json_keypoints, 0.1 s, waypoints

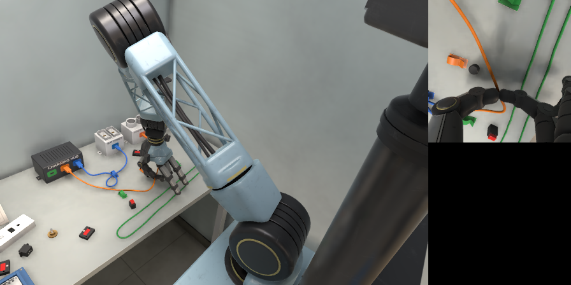R 606 -208 42, -1 0 -100, -97 -23 1, 0, tips 0 -13 159, 30 116 164, 0 8 161, -30 116 164. Base. Camera -37 425 879, 43 -69 -58, -79 -60 12
{"arm": {"points": [607.3, -208.2, 162.2, 615.3, -205.9, 42.0, 595.9, -210.5, 42.3], "thumb": [0.0, -12.9, 158.6], "index": [30.3, 116.2, 164.2], "middle": [0.0, 8.1, 161.2], "ring": [-30.3, 115.9, 164.4]}, "base": [0.0, 0.0, 0.000]}

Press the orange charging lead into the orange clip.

{"arm": {"points": [620.5, -207.1, 176.1, 625.9, -206.1, 55.8, 605.6, -209.6, 56.6], "thumb": [0.0, -10.6, 157.0], "index": [30.3, 117.7, 162.8], "middle": [0.0, 3.9, 158.7], "ring": [-30.3, 116.3, 163.7]}, "base": [0.7, 0.0, 0.000]}
